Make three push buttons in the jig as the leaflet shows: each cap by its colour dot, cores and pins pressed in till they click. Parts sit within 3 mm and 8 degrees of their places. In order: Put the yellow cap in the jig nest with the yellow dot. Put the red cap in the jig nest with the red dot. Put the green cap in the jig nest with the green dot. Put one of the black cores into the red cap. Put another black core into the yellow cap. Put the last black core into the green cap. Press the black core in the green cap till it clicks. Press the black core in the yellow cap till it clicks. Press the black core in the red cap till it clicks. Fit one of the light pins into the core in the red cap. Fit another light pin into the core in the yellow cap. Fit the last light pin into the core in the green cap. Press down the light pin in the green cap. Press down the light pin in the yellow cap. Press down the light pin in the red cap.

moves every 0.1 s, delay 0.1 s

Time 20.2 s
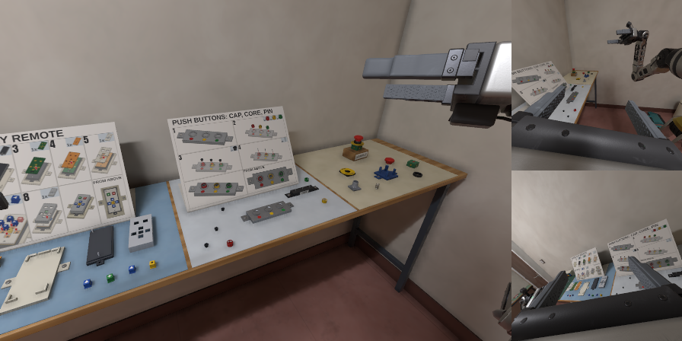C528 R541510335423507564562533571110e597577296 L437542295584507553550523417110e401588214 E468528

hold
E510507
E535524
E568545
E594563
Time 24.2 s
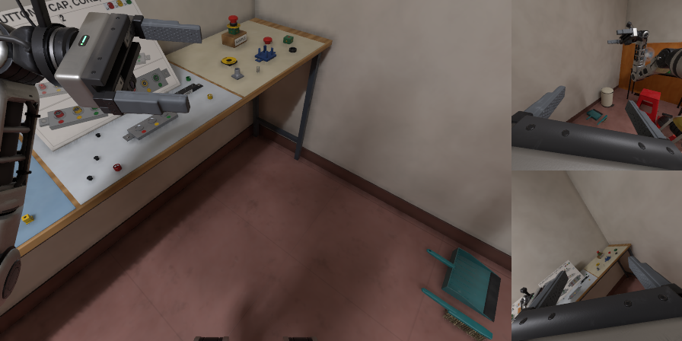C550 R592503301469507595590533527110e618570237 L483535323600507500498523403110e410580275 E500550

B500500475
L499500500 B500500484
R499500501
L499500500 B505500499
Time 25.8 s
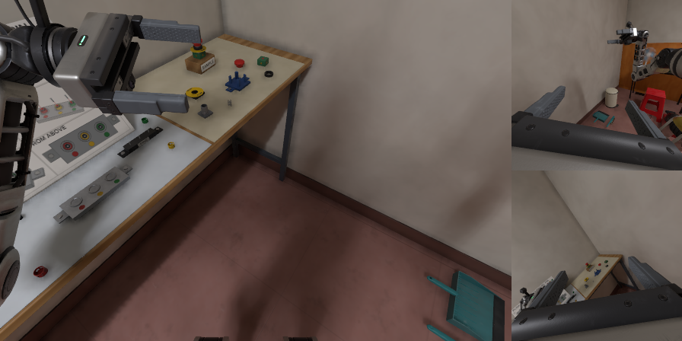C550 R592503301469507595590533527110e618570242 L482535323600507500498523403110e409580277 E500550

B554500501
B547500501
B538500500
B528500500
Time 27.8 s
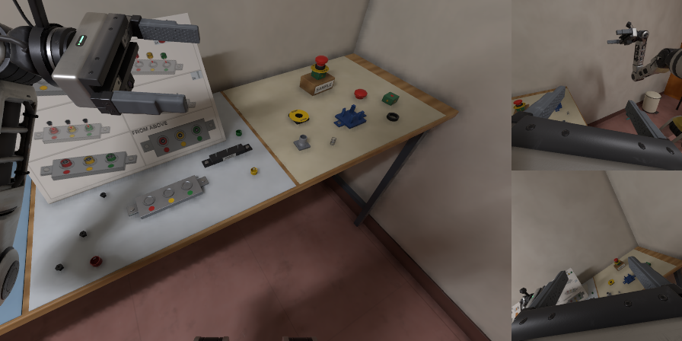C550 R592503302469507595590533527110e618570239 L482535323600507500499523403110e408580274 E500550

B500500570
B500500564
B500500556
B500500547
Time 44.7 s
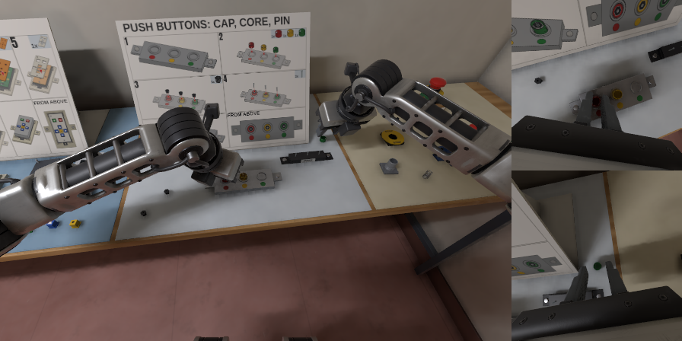C550 R547602371490589545598500521033e596562288 L484606337516591539592500461016e411570287 E500550

hold
hold
hold
R500504502 L500497500
R499510505 L500491500
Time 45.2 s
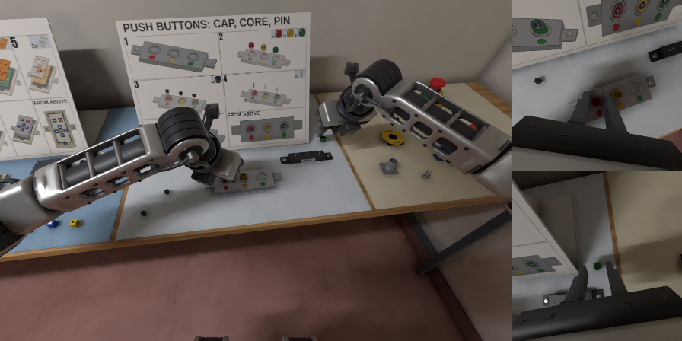C550 R547602371490589545598500521033e596562288 L484606337516591539592500461027e411570286 E500550

R498515506 L497483499
R498514505 L492477496
R499509503 L483479490500498500500
L471488483499495500500
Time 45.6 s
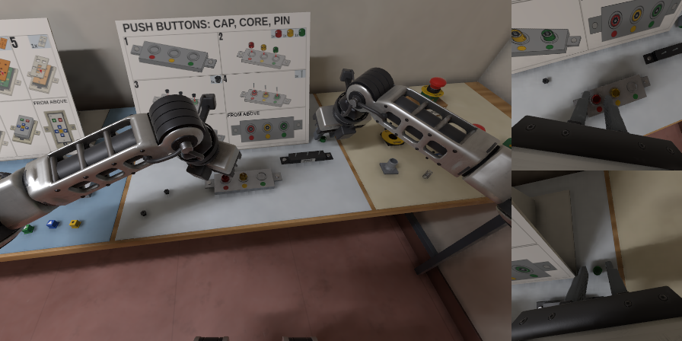C550 R546607373490589545598500521033e593564289 L483599337516591539592500461027e410567287 E500550

R499501500500500500480 L462495479499492500500
L457499476498491500500
L455501475498491500500
L455501475499491500500
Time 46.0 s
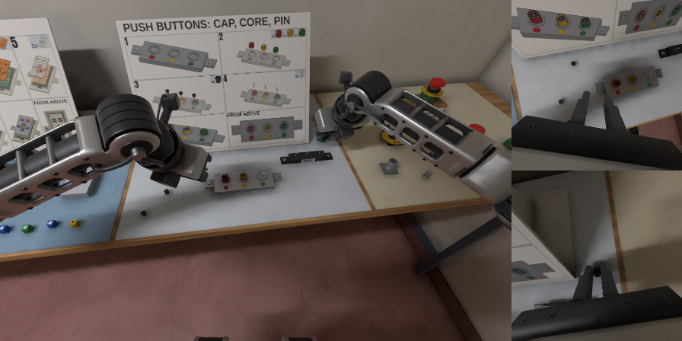C550 R546608373490589545598500521016e593564289 L468596328512591539596500471027e397564279 E500550

L456503475499492501500
R500499500500500500496 L458508476499492501500
L465513480499493500500
L476516487499495500500
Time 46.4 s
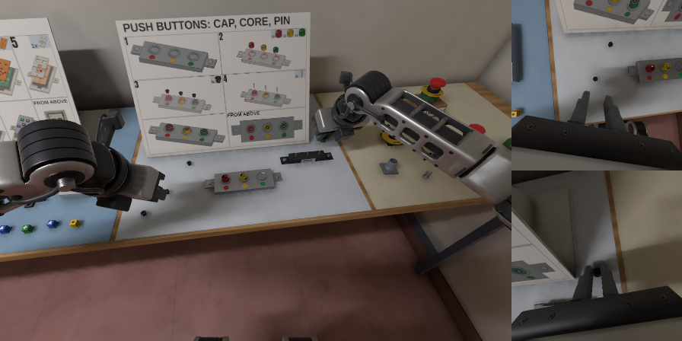C550 R546608373490589545598500521016e593564289 L449598318507592539599500483027e382557262 E500550

L487513493
L495507497
hold
L500500500
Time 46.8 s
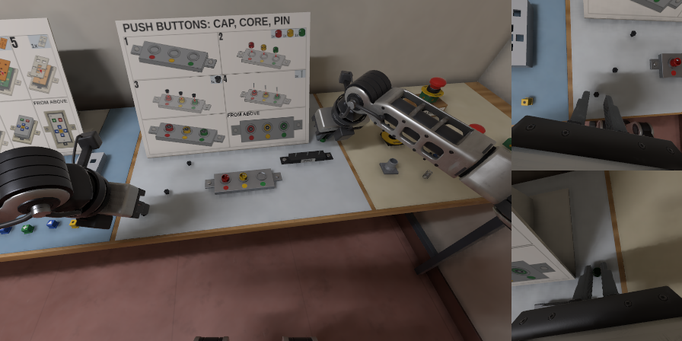C550 R546608373490589545598500521016e593564289 L442603314505592539599499488027e378552254 E500550

hold
R500498500
R500493500
R498484498
R496475496
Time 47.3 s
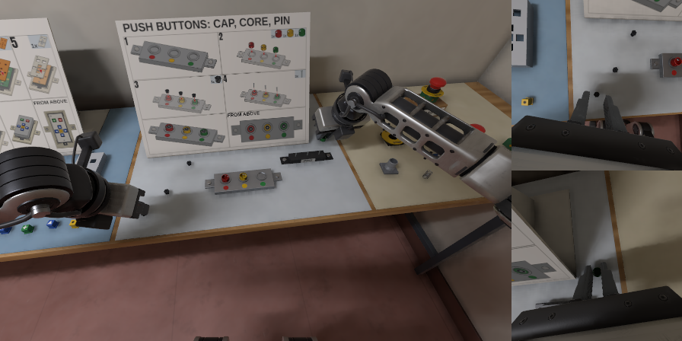C550 R546606373490589545598500521016e593563290 L442603314505592539599500488027e378552254 E500550

R488473491500498500500
R476481482500494500500
R465490473500490500500
R459496468500488500500
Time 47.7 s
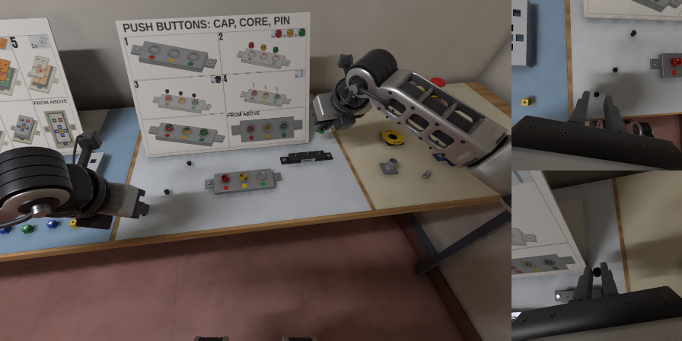C550 R539597367488588545596500527016e594561290 L442603314505592539599500488027e378552254 E500550

R457499467499486500500
R456501466499486500500
R456501465500486501500
R456501465500487501500
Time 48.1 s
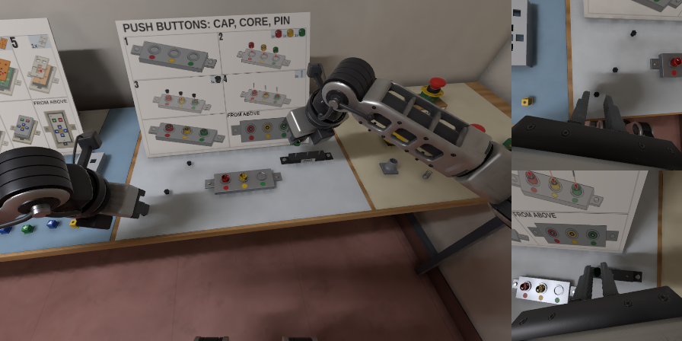C550 R523596355480589542590500543016e591563291 L442603314505592538599500488027e378552255 E500550

R460502469500488500500
R467506475499490500500
R479512484499493500500
R491519493
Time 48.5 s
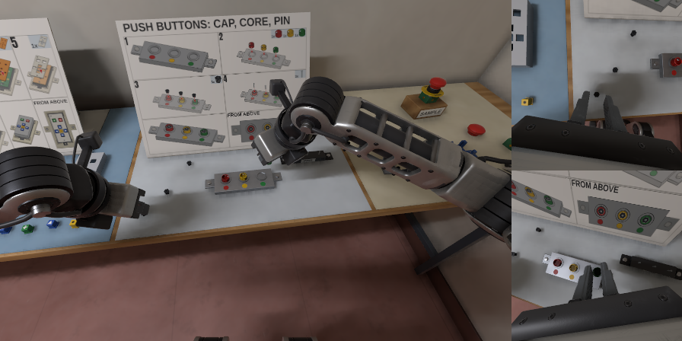C550 R506597342473589538581500558016e585566292 L442603314505592539599500488027e378552255 E500550

R498517498
hold
hold
R500500501
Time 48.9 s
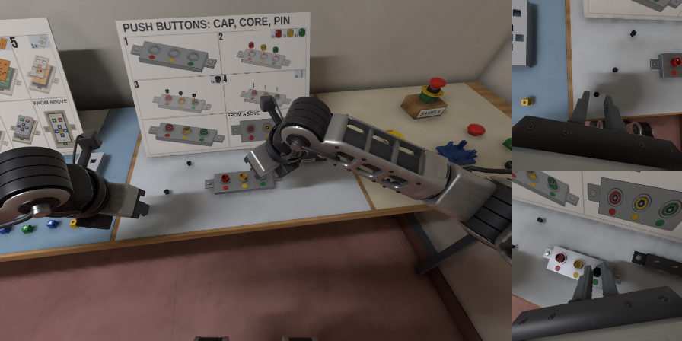C550 R503603340472589536579500561016e584569291 L442603314505592539599500488027e378552255 E500550

hold
R500502500
R500504500
R501506501
R500506501
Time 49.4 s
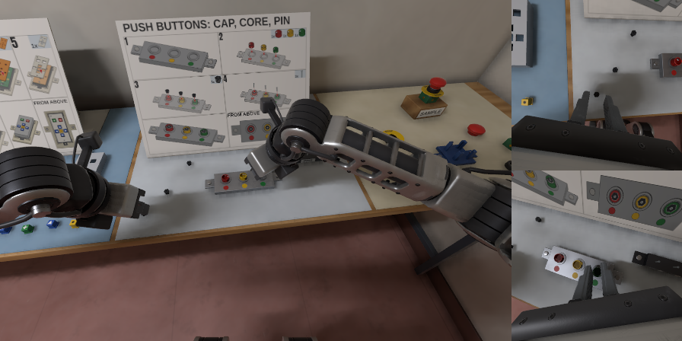C550 R503604340472589537580500561016e584569291 L442603314505592539599500488027e378552255 E500550

R500505500
hold
R500502500500500500500
R500502500
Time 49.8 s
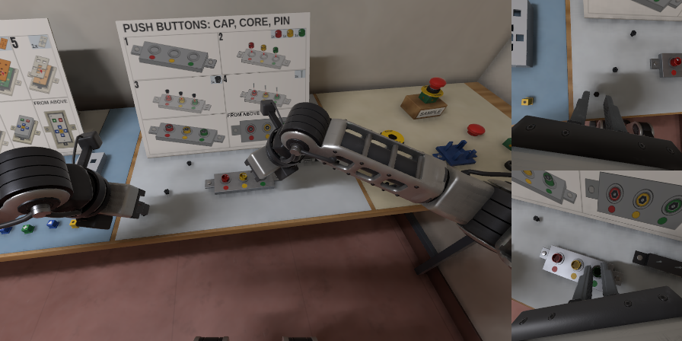C550 R503605340472589537580500561016e584570291 L442603314505592539599500488027e378552255 E500550

hold
R500501500500500500511
hold
hold
